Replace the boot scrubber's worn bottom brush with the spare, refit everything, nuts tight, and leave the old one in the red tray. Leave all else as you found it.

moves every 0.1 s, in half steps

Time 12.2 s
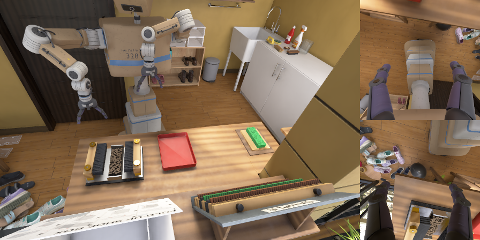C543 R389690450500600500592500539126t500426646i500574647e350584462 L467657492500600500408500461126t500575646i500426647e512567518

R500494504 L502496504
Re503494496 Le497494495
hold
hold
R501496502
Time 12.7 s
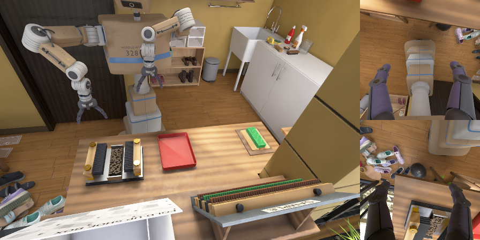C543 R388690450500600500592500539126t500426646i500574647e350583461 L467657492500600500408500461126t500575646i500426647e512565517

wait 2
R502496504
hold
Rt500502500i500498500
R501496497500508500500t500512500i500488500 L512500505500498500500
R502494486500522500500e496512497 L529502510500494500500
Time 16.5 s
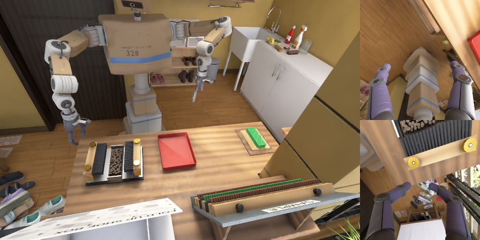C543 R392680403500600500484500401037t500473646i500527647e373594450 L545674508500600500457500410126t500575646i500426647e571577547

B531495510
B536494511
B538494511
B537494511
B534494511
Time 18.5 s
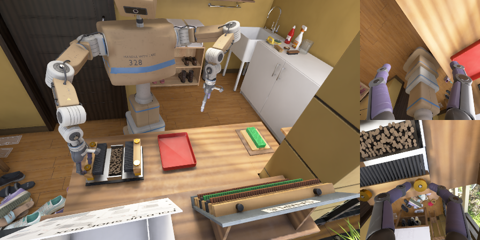C543 R409691372500600500493500400037t500473646i500527647e388601418 L555674486500600500463500407126t500575646i500426647e579577528

hold
hold
R499496503
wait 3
Rt500505500i500495500
hold
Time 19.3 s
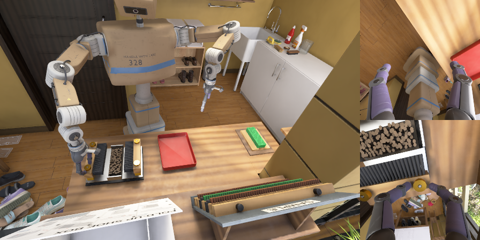C543 R409691372500600500493500400035t500474646i500526647e388601418 L555674486500600500463500407126t500575646i500426647e579577528

Rt500505500i500495500
Rt500505500i500495500
Rt500505500i500495500
Rt500499500i500495500
Rt500510496i500485494
Rt500522490i500470485
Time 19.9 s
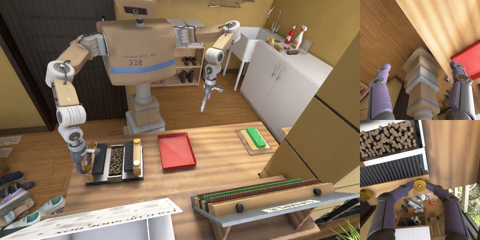C543 R409691372500600500493500400024t500479646i500519647e388601418 L555674486500600500463500407126t500575646i500426647e579577528

Rt500530485i500460476
hold
R500496504500494500500
R500496504500482500500
R500496504500466500500
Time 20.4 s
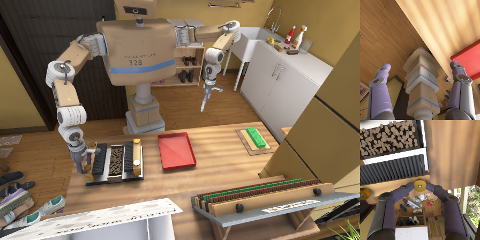C543 R409692372500600500498500400021t500481645i500519646e388601418 L555674486500600500463500407126t500575646i500426647e579577528

R500496504500448500500
R500496504500424500500
R500494504500402500500
R500494504500386500500e509498500
R500496504500382500500
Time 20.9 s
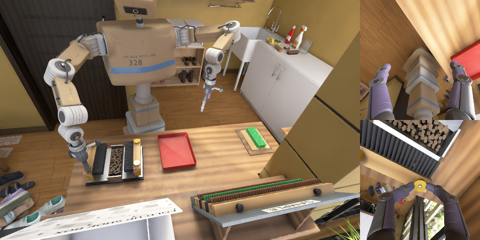C543 R409691372500600500566500425021t500481645i500518646e388599418 L555674486500600500463500407126t500575646i500426647e579577528

R500496504500382500500e510504502
R500496504500384500500
R500496504500382500500e509506500
R500494504500382500500
R498494505500382500500e505506502
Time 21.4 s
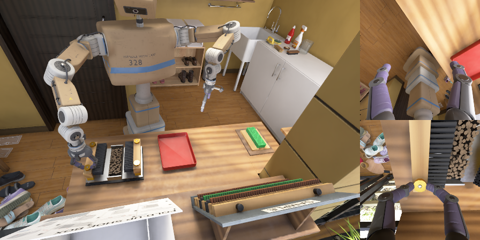C543 R409691372500600500597500524021t500481645i500519646e388598418 L555674486500600500463500407126t500575646i500426647e579577527

R500496504500382500500
R498496505500380500500e509508500
R498494505500380500500
R498496505500382500500e509506500
R500496504500382500500
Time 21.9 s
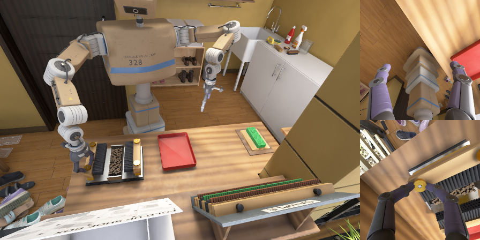C543 R409691372500600500524500597021t500481645i500519646e388599418 L555674486500600500463500407126t500575646i500426647e579577528

R498494505500382500500e510506497
R498496505498382501500
R498496505498382501500e504506500
R497494504500382500500
R499496503500382500500e511506499
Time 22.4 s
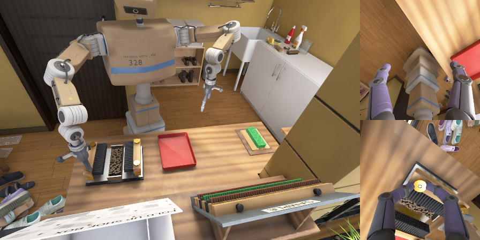C543 R409691372500600500426500567021t500481645i500518646e388598418 L555674486500600500463500407126t500575646i500426647e579577528

R499496503500382500500
R499494503500384500500e511502499
R499496503500384500500
R499496503499384498500
R500494504499380498500
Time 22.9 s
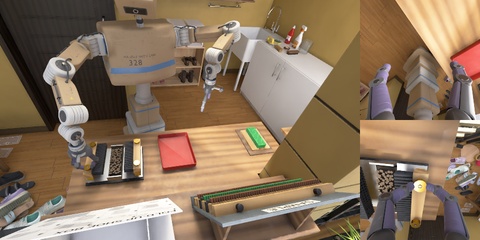C543 R409691372500600500406500467021t500481645i500519646e388597418 L555674486500600500463500407126t500575646i500426647e579577528

R499494503500406500500
R499496503500456500500
R500496504500488500500
hold
R499496503500500500500
hold
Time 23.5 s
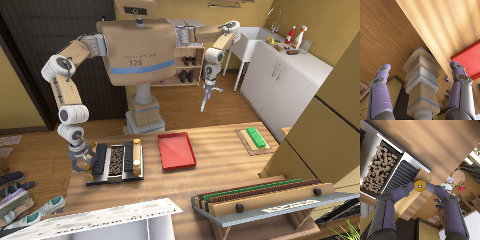C543 R409691372500600500428500430021t500481645i500519646e389595419 L555674486500600500463500407126t500575646i500426647e579577528

hold
R500496504500502500500t500515495i500478491
R500496504500506500500t500499500i500499500
R500496504500510500500t500498500i500502500
R499496503500522500500t500497500i500503500
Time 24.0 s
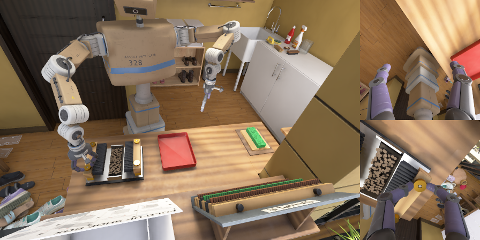C543 R409691372500600500424500435026t500478645i500521646e389595419 L555674486500600500463500407126t500575646i500426647e579577528

R499496503500560500500
R500496504500598500500
R498498505500616500500i500501500
R498498505500622500500
R498498505500624500500
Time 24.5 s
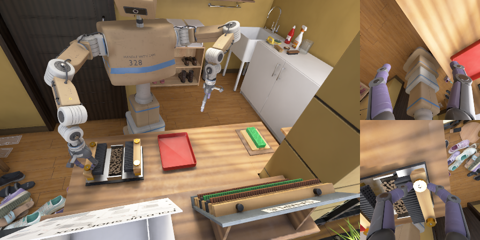C543 R409691372500600500402500522029t500477646i500523646e388599418 L555674486500600500463500407126t500575646i500426647e579577528

R500496504500622500500t500499500i500501500
R500498504500622500500
R498498505500622500500
R498498505500624500500t500499500
R498496505501624502500e516504501
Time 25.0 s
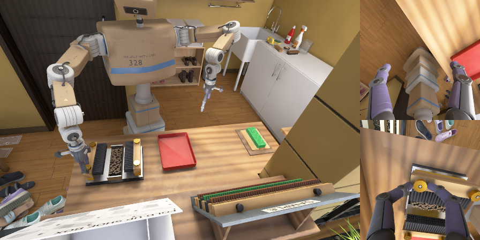C543 R409691372500600500478500597031t500476646i500524646e388604419 L555674486500600500463500407126t500575646i500426647e579577528

R500496504501622502500
R500496504500622500500e511500499
R499498507500624500500
R498496505500622500500e507498501
R498498505500622500500
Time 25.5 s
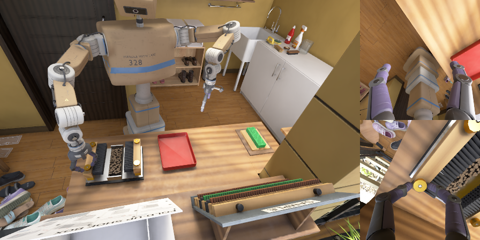C543 R409691372500600500578500562031t500475646i500524646e389603419 L555674486500600500463500407126t500575646i500426647e579577527

R498496505500622500500e508500498
R499498507500622500500
R498496505500622500500e508500498
R498496505500622500500
R500496504500620500500e511500499
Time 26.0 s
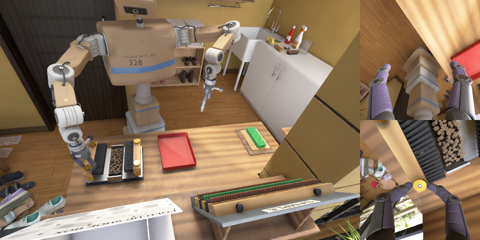C543 R409691372500600500590500456031t500475646i500524646e388603419 L555674486500600500463500407126t500575646i500426647e579577528

R499498507500622500500
R498496505500620500500e509502500
R498496505500622500500e511500499
R500496504500612500500e512498501
R500498504500574500500
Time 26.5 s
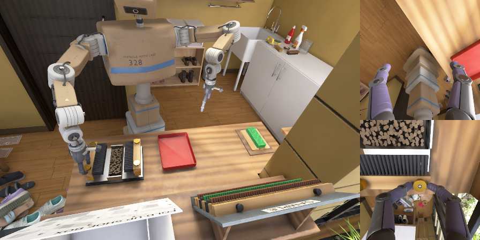C543 R409691372500600500507500400031t500475646i500524646e389603419 L555674486500600500463500407126t500575646i500426647e579577528

R500496504500528500500
hold
hold
R498498505t500504500i500495500
R498498505500498500500
R498498505500494500500t500504500i500495500
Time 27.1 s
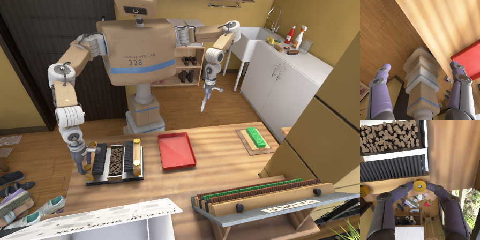C543 R409691372500600500502500400026t500478646i500521647e389603419 L555674486500600500463500407126t500575646i500426647e579577528

R498496505500490500500t500499500i500499500
R498496505500484500500t500504499i500493498
R498496505500472500500t500509497i500485495
R500496504499438498500t500513495i500480492
R500496504499402498500
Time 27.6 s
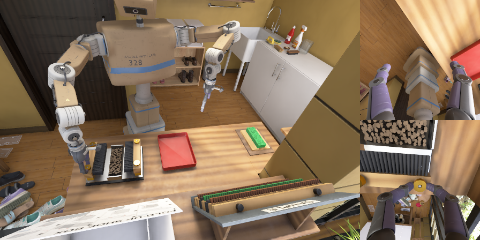C543 R409691372500600500528500404023t500479645i500519646e389602419 L555674486500600500463500407126t500575646i500426647e579577528

R500496504498382501500t500513496
R500496504498378501500
R498496505500380500500
R498496505500378500500
R498496505500378500500e508498498
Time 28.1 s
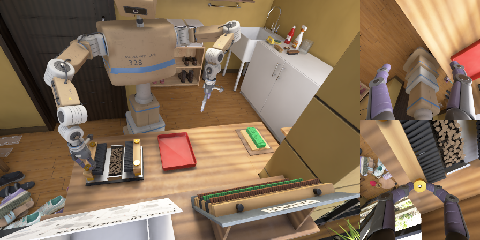C543 R409691372500600500598500481023t500480646i500519646e388598418 L555674486500600500463500407126t500575646i500426647e579577528

R498496505500378500500
R498496505500380500500e508506498
R500496504500380500500
R498496505500378500500e509508500
R498496505500378500500
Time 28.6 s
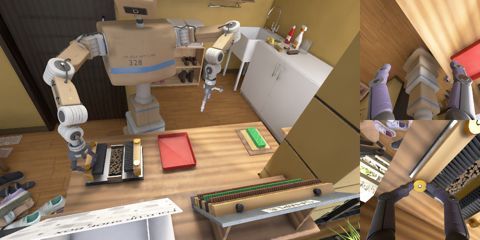C543 R409691372500600500560500580023t500480646i500519646e388598418 L555674486500600500463500407126t500575646i500426647e579577528

R498496505500380500500e509506500
R500496504500380500500
R499496503500378500500e512506501
R499496503500378500500
R497496504500378500500e509504500
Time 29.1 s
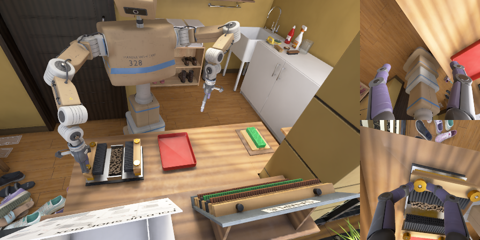C543 R409691372500600500455500589023t500480646i500519646e388598418 L555674486500600500463500407126t500575646i500426647e579578528

R500496504500380500500e509506500
R500496504499378498500e505508497
R499496503499378498500
R499496503500378500500e512498501
R500496504498380501500
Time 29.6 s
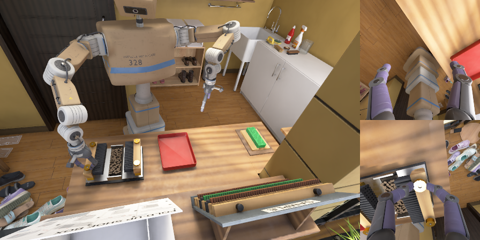C543 R409691372500600500400500500023t500480646i500519646e388598418 L555674486500600500463500407126t500575646i500426647e579578528

R500496504500380500500
R499496503500388500500
R499496503500428500500
hold
hold
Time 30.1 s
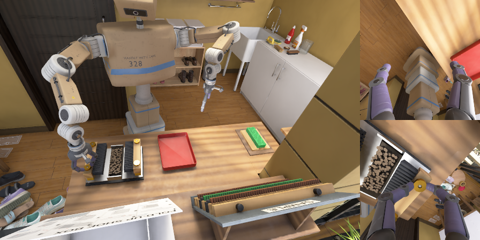C543 R409691372500600500428500430023t500480646i500519646e389594419 L555674486500600500463500407126t500575646i500426647e579578528

hold
Rt500506498i500490497
R500496504500504500500t500501500i500499500
R500496504500510500500t500498500i500502500
R500498504500522500500t500497500i500503500
R499498503500560500500t500497500
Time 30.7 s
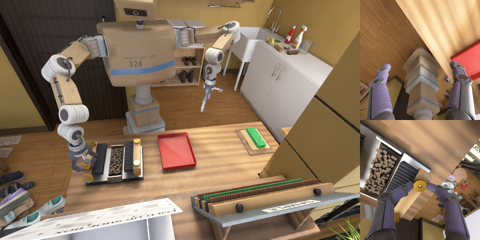C543 R409691372500600500423500437028t500478646i500522647e389595419 L555674486500600500463500407126t500575646i500426647e579578528

R499498503500598500500t500499500e499528498
R497496504498618501500i500501500 Le498502496
R498496505500624500500t500499500
R500494504500624500500i500501500
R498502505501622502500
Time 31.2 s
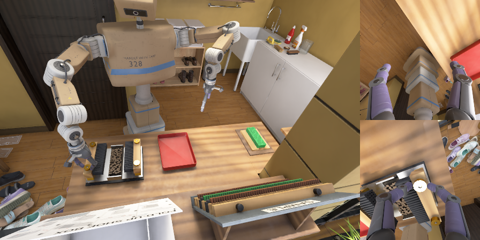C543 R409691372500600500406500533031t500476646i500524647e388600418 L555674486500600500463500407126t500575646i500426647e579578528

R500498504500622500500
R500496504500620500500
R498496505500620500500
R498498505500620500500e510506497
R498498505500622500500e508498498
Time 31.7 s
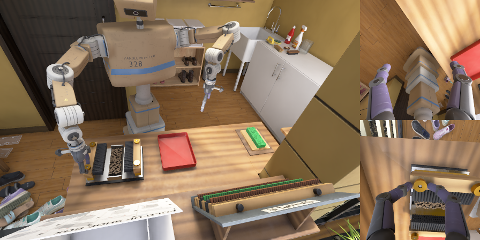C543 R409691372500600500489500599032t500475646i500524647e387603418 L555674486500600500463500407126t500575646i500426647e579578528

R500496504500622500500
R500496504501622502500e516504501
R498498505501622502500
R500496504500622500500e511500499
R498496505500622500500
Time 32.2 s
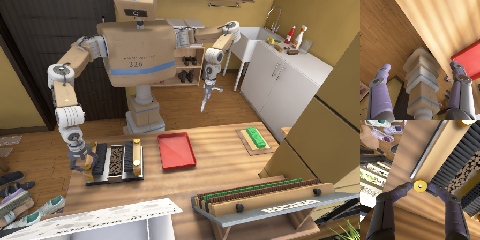C543 R409691372500600500585500553032t500475646i500524647e388604418 L555674486500600500463500407126t500575646i500426647e579578528

R499496507500620500500e508500498
R499498507500620500500
R500496504500622500500e509500500
R498498505500622500500
R498496505500622500500e507498501
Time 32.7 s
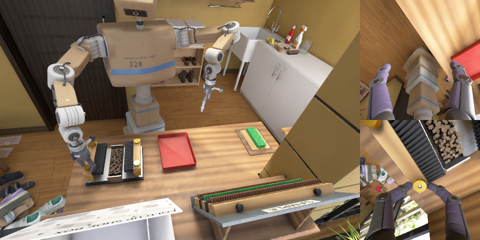C543 R409691372500600500585500447032t500475646i500524647e388604418 L555674486500600500463500407126t500575646i500426647e579578528

R498498505500624500500
R500496504500624500500e510496502
R498498505500612500500
R498496505498570501500
R498498505500526500500
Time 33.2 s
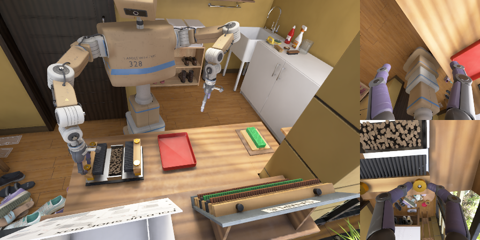C543 R409691372500600500503500400032t500475646i500524647e388604418 L555674486500600500463500407126t500575646i500426647e579578528

hold
hold
Rt500505500i500494500
R500496504500498500500
R500496504500494500500t500505500i500494500
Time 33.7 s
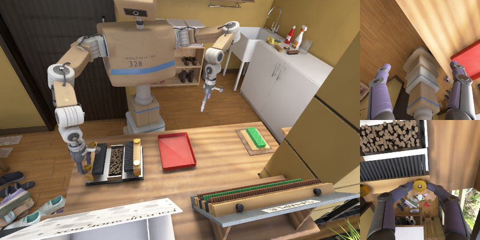C543 R409691372500600501502501400026t500478646i500521647e388604418 L555674486500600500463500407126t500575646i500426647e579578528

R500496504498492501500t500502499i500496498
R500498504498486501500t500507497i500489496
R498498505500472500500t500512495i500482493
R500496504500436500500t500514495i500481492
R500496504500402500500i500481492
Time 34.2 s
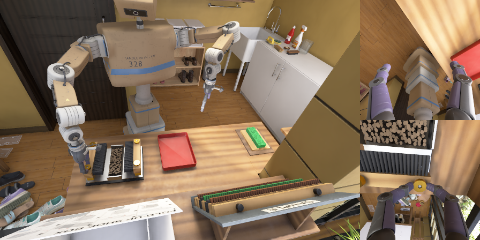C543 R409691372499600500529500404023t500479645i500519646e388603418 L555674486500600500463500407126t500575646i500426647e579578528

R500494504499384498500e502480499
R498494505500380500500i500481493
R498496505500378500500
R500496504500380500500e511498499
R500494504500380500500e510506497
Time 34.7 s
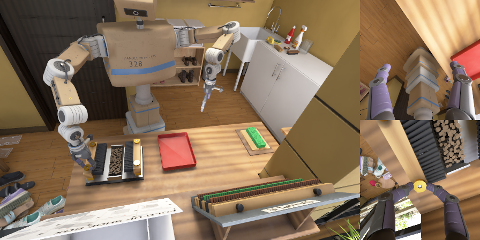C543 R409691372500600500600500493023t500479646i500519646e387599418 L555674486500600500463500407126t500575646i500426647e579578528

R498496505500378500500
R498496505500380500500e508504498
R498494505500378500500
R500496504500380500500e511506499
R499496503500380500500
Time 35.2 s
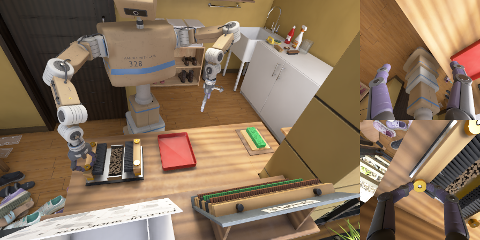C543 R409691372500600500561500580023t500480646i500519646e387599418 L555674486500600500463500407126t500575646i500426647e579578528

R499496503500378500500e513506500
R500494504498380501500e507504501
R498496505498380501500e504504498
R499496503500378500500
R499496503500378500500e512502501
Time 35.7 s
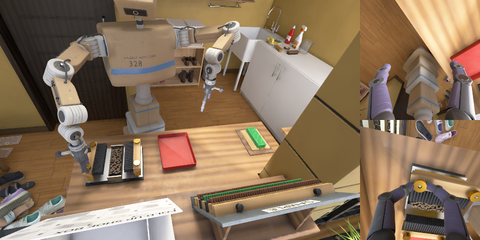C543 R409691372500600500455500589023t500480646i500519646e388598418 L555674486500600500463500407126t500575646i500426647e579578528

R500496504500380500500e509508500
R500496504500378500500e508508498
R499496503500378500500
R499496503499380498500e504502500
R500494504499378498500
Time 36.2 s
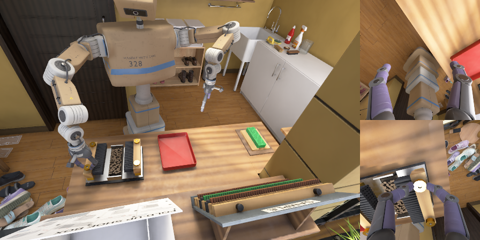C543 R409691372500600500400500500023t500480645i500519647e388598418 L555674486500600500463500407126t500575646i500426647e579578528

R500496504500378500500
R500496504500386500500
R500494504500426500500
R500496504
hold
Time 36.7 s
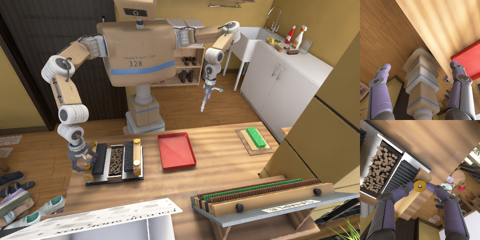C543 R409691372500600500428500431023t500480646i500519646e388595419 L555674486500600500463500407126t500575646i500426647e579578528

hold
R500496504500502500500t500506498i500490497
R500496504500506500500t500499500i500499500
R500496504500510500500t500498500i500502500
R499496503500520500500t500497500i500503500
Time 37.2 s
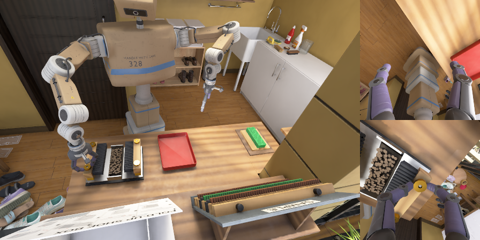C543 R409691372500600500424500435027t500478646i500522647e388595419 L555674486500600500463500407126t500575646i500426647e579578528

R499496503500558500500
R500496504500598500500i500502500
R498498505500618500500
R497498504500624500500t500499500
R497498504500622500500
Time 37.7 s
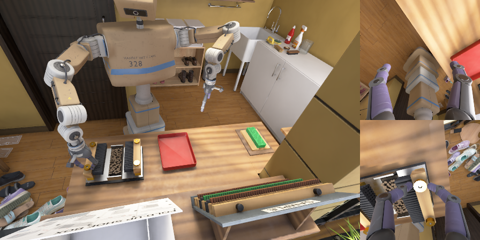C543 R409691372500600500402500522031t500476646i500524647e388599418 L555674486500600500463500407126t500575646i500426647e579578528

R498498505500624500500
R500496504500622500500
R500496504501622502500
R498498505501622502500e514504502
R499498507498620501500
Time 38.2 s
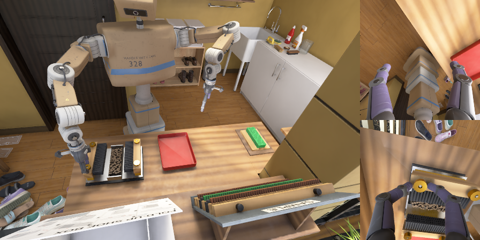C543 R408691372500600500478500598032t500475646i500524647e388603418 L555674486500600500463500407126t500575646i500426647e579578528

R498496505498622501500e505502497
R500498504500620500500
R500496504500624500500e513502500
R498498505500624500500e509498500
R500496504500624500500
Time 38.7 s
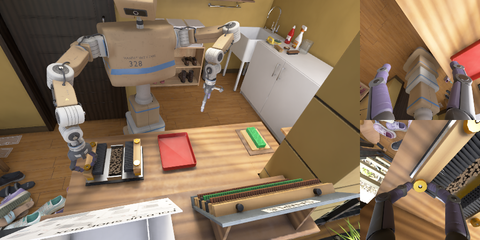C543 R409691372500600500579500562032t500475646i500524647e388603418 L555674486500600500463500407126t500575646i500426647e579578528

R500496504500622500500e513502500
R498498505500620500500e509498500
R498496505500620500500
R500496504499622498500e506506499
R498498505500624500500e509500500
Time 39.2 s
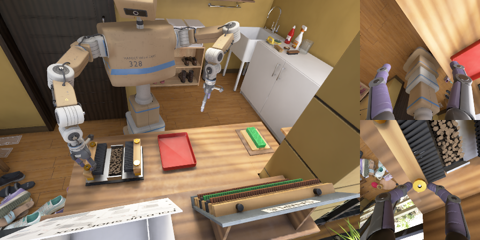C543 R409691372500600500585500447032t500475646i500524647e388603418 L555674486500600500463500407126t500575646i500426647e579578528

R498498505500620500500
R500496504500622500500e510500502
R498496505500620500500
R498496505500614500500e509502500
R498498505500572500500
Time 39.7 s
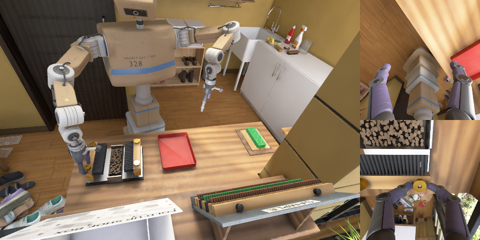C543 R409691372500600500506500400032t500475646i500524647e388604418 L555674486500600500463500407126t500575646i500426647e579578528

R500496504500528500500
hold
hold
R498498505t500504500i500494499
R498498505498498501500
R498498505498494501500t500504500i500495500
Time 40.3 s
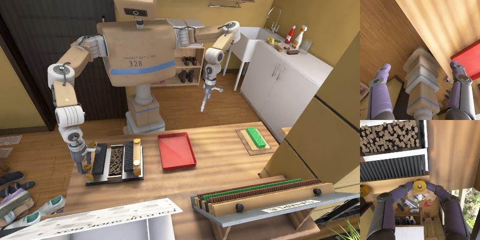C543 R409691372500600500502500400026t500478646i500521647e388604418 L555674486500600500463500407126t500575646i500426647e579578528

R498496505500490500500t500501499i500497499
R498496505500484500500t500506498i500490497
R500498504500472500500t500511496i500483493
R500496504500438500500t500513496i500481493
R500496504500402500500i500481493
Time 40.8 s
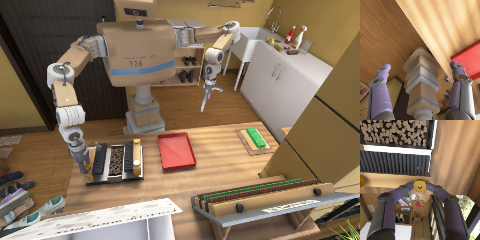C543 R409691372500600500528500404023t500479645i500519646e388603418 L555674486500600500463500407126t500575646i500426647e579578528

R498496505500382500500
R498496505500380500500e506480499
R498496505500378500500
R498496505500378500500e507494501
R500496504500380500500e509508500
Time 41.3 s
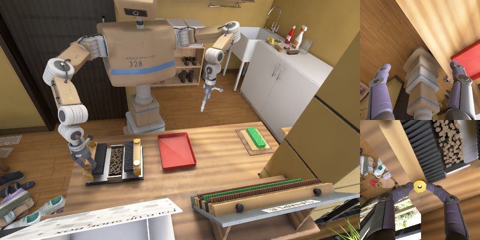C543 R409691372500600500598500481023t500479645i500519646e387598418 L555674486500600500463500407126t500575646i500426647e579578528

R498496505500380500500
R497496504500380500500e508506498
R499496503500378500500
R500496504500378500500e510506497
R500496504500376500500
